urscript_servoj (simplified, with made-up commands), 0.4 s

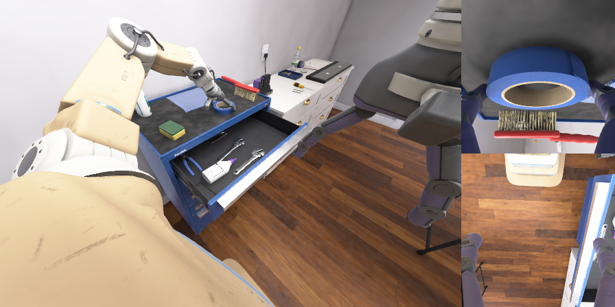R joints 163 -17 -119 78 -38 76 115, 281 39 380, 0 0 -100, 0 100 0, 126, tips 0 -74 146, 0 74 147. L joints -56 127 24 66 -27 12 40, 561 615 161, 58 16 -80, -28 96 -1, 110, tips 0 63 146, 0 -63 147. Torso joints 497. Camera 78 62 550, 49 51 -71, 72 -70 0
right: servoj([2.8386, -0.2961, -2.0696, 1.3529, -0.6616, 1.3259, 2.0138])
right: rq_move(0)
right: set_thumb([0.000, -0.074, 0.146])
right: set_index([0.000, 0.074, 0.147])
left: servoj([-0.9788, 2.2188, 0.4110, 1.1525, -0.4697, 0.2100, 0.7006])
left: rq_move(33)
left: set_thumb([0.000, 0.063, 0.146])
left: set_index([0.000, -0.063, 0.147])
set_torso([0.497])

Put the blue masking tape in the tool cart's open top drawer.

right: servoj([2.8377, -0.2973, -2.0709, 1.3507, -0.6610, 1.3275, 2.0131])
left: servoj([-0.9957, 2.2232, 0.4148, 1.1380, -0.4578, 0.2130, 0.7017])
left: rq_move(72)
left: set_thumb([0.000, 0.046, 0.149])
left: set_index([0.000, -0.033, 0.149])
